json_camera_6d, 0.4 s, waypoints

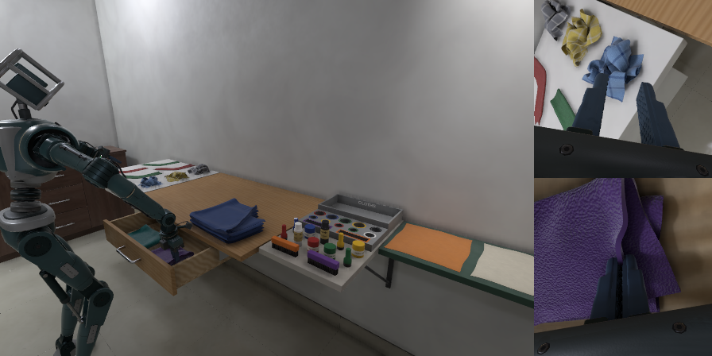R -395 345 1212, 5 89 45, 75 26 -61, 3. L -912 -81 1708, 67 42 61, -18 89 -41, 29. Base. Camera 1403, -1 -96 -29
{"right": {"position": [-0.395, 0.345, 1.212], "rotation": [0.662, -0.367, 0.653, 0.747, 0.262, -0.611], "gripper": 0.003}, "left": {"position": [-0.912, -0.081, 1.708], "rotation": [0.718, -0.166, -0.675, -0.180, 0.894, -0.411], "gripper": 0.029}, "base": [0.000, 0.000, 0.000]}

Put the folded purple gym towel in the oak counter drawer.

{"right": {"position": [-0.388, 0.346, 1.206], "rotation": [0.666, -0.374, 0.645, 0.746, 0.312, -0.589], "gripper": 0.000}, "left": {"position": [-0.912, -0.081, 1.708], "rotation": [0.718, -0.166, -0.675, -0.180, 0.893, -0.412], "gripper": 0.029}, "base": [0.000, 0.000, 0.000]}
